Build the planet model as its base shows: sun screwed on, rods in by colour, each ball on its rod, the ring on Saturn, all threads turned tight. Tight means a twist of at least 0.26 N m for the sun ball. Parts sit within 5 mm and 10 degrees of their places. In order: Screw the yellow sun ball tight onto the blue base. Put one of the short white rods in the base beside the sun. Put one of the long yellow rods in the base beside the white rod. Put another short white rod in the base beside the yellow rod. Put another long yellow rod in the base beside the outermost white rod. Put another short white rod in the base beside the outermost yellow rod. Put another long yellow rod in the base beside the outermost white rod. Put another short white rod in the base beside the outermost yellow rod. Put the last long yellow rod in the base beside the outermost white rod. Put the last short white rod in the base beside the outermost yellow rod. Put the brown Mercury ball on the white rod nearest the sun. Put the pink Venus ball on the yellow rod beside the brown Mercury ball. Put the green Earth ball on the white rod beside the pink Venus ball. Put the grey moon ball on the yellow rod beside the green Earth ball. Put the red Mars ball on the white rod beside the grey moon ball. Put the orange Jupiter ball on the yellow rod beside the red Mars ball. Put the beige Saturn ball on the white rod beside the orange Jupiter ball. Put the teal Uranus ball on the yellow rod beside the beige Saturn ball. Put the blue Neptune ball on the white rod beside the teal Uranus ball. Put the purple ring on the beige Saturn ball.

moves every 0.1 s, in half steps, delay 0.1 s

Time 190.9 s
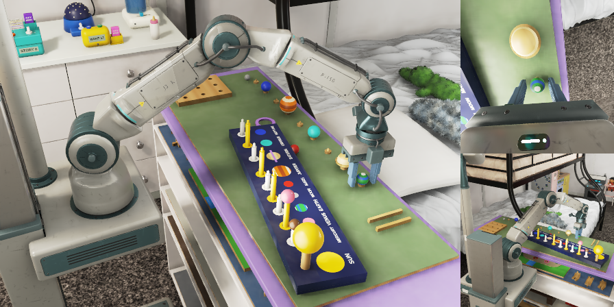C534 R575681489500600500598500522044e493592496

R500498500500500500470
hold
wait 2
R500490500
R497474499
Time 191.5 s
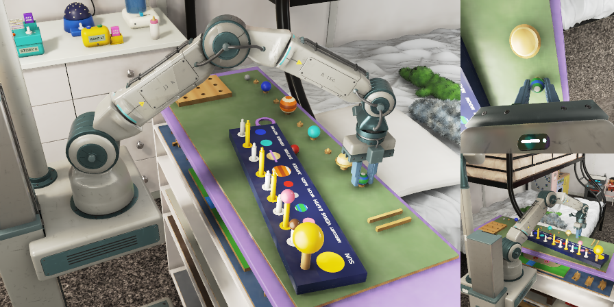C534 R575681489500600500598500522028e493592496

R489452495
R476434485
R452426471
R430430460
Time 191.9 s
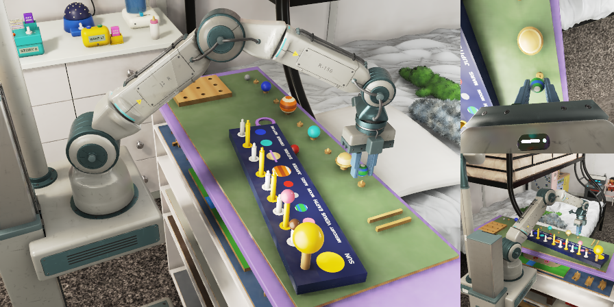C534 R573672488500600500598500522028e489587495

R416438452
R411448449
R409456445
R408462444
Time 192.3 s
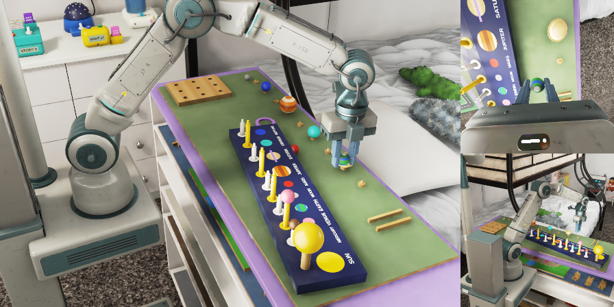C534 R559660480501600500598499522028e475572492

R406466445
R404472446
R403484444
R409498445
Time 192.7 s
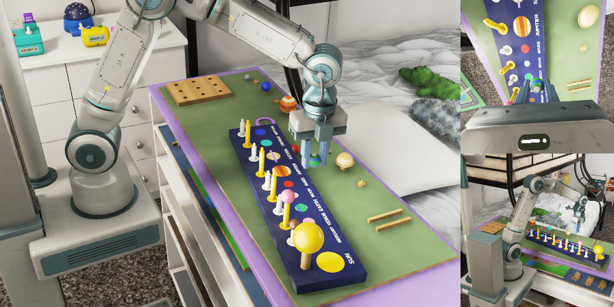C534 R538652468501600500598499522028e458562488

R429520458
R452538471
R477540487
R492532496
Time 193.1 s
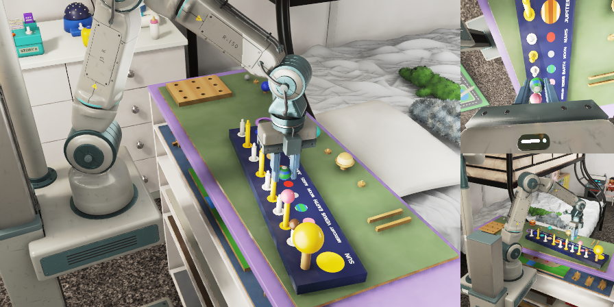C534 R522655459500600500598500522028e448558485

R500518500
hold
hold
hold
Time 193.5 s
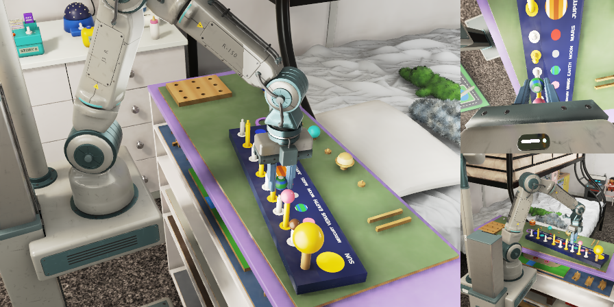C534 R521660458500600500598500522028e449558485

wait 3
R500506500
R500514500
R500520500
R500522500
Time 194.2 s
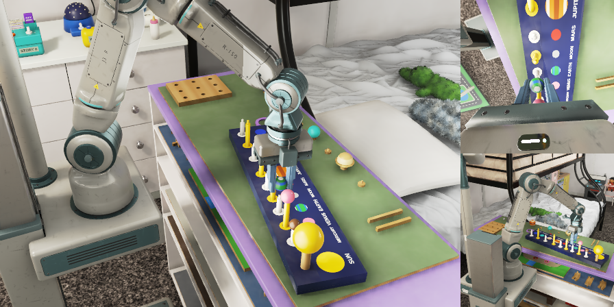C534 R521661458500600500598500522028e450559485

R500520500
R500514500
R500508500
hold
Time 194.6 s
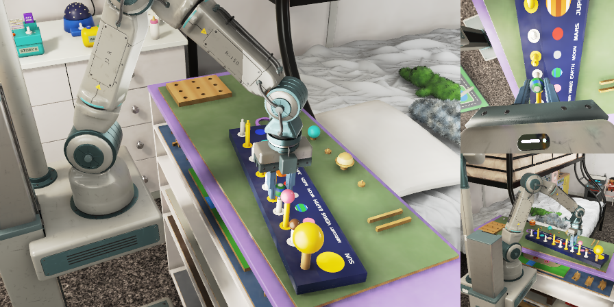C534 R521665458500600500598500522028e452559485

hold
R500512500
R500520500
R500524500
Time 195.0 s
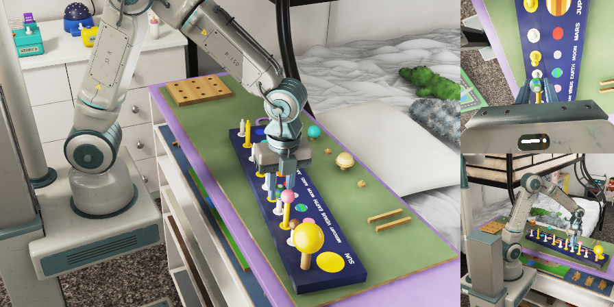C534 R521666458500600500598500522028e452559485

R500524500
R500520500
hold
hold
R500510500
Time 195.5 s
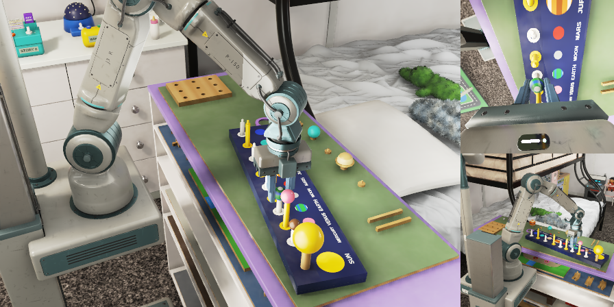C534 R521667458500600500598499522028e454560485

R500502500
R498500501
R498500501500500500518
hold
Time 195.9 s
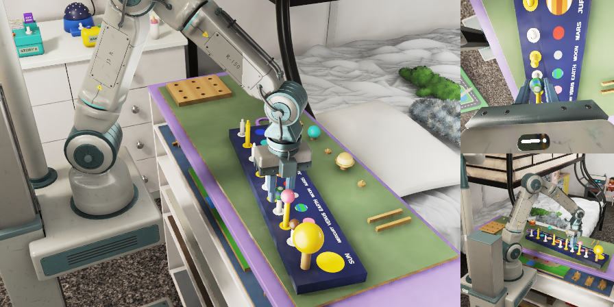C534 R521667458500600500598500522028e453560485

hold
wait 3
R500488500
R501474502
R502452513
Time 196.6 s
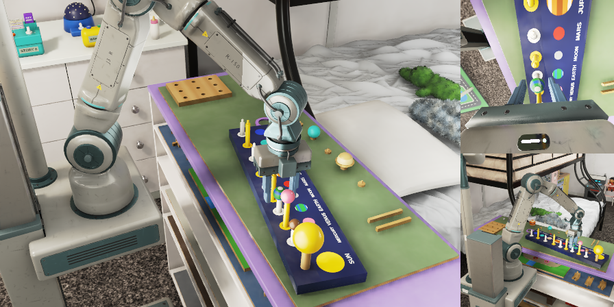C534 R521667458500600500598500522046e453560485

R499438532
R498436562
R494448588
R493464605
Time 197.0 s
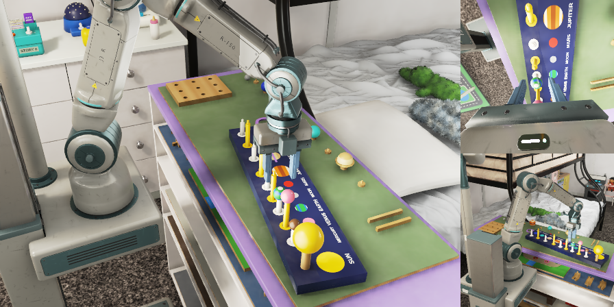C534 R521655465500600500598500522046e446557487

R493480610
R493492613
R494500614
R492504615
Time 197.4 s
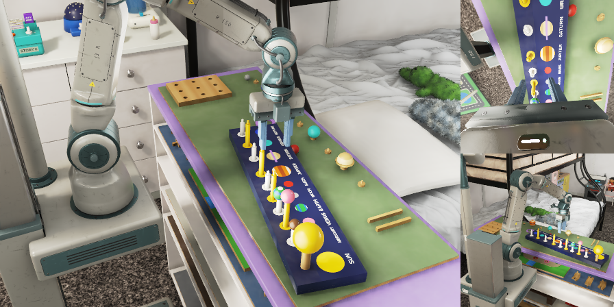C534 R520650484500600500598500522046e440555490

R492506615
R494508614500500500500
R494508614
R491508614
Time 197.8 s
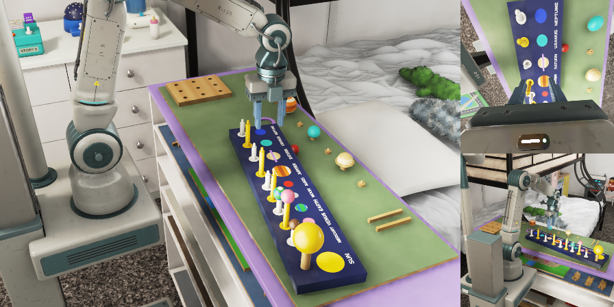C534 R519651511500600500598500522046e440556495

R491506614
R493508613
R494508614501500502491
R494508614
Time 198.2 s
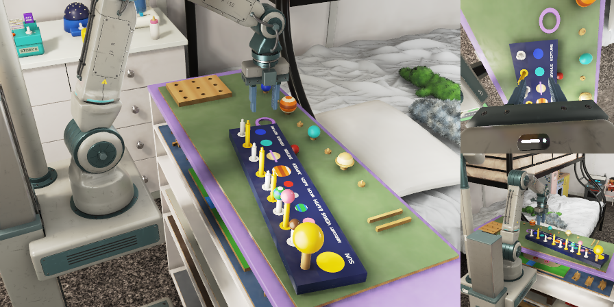C534 R517652535500600500598500522046e444558502

R492508615
R493508613
R493508613
R494508614
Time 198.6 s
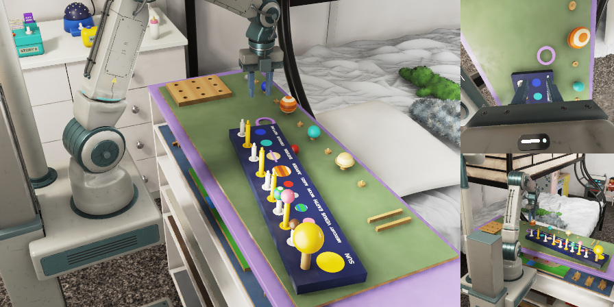C534 R516654559499600500598501522037e449562512

R494508614
R493508613
R493506613
R494506614e527548563
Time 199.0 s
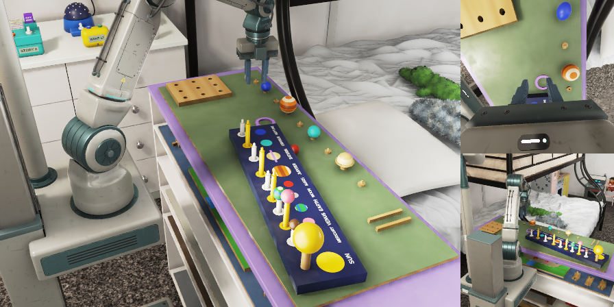C534 R514655583499600500598501522037e454569525

R494508614
R495510611
R493512613
R493516613
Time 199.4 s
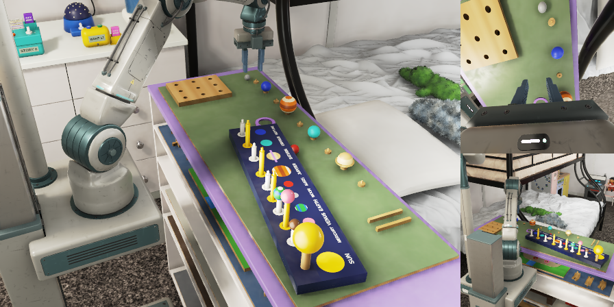C534 R513657606500600500598500522037e460580539

R495520609
R497520590
R497520569
R499520556
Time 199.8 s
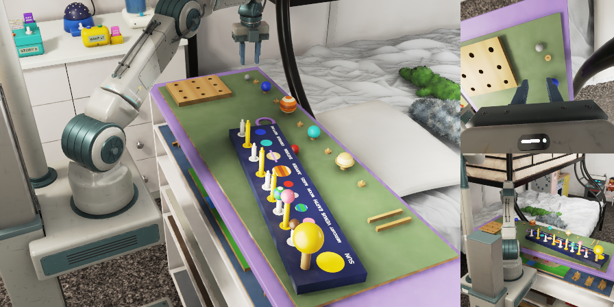C534 R512661628500600500598500522037e463600556

R498522552
R499526539e516648549
R499522520
R498512504500500500500
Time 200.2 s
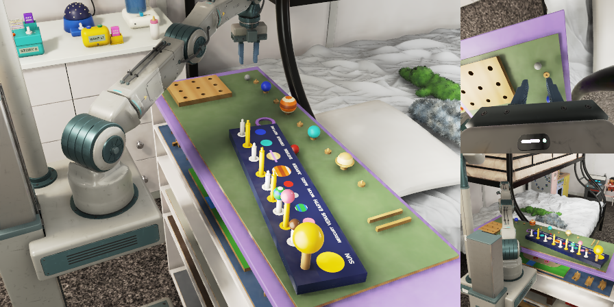C534 R511664638500600500598500522037e465623566

R499496498
hold
hold
hold
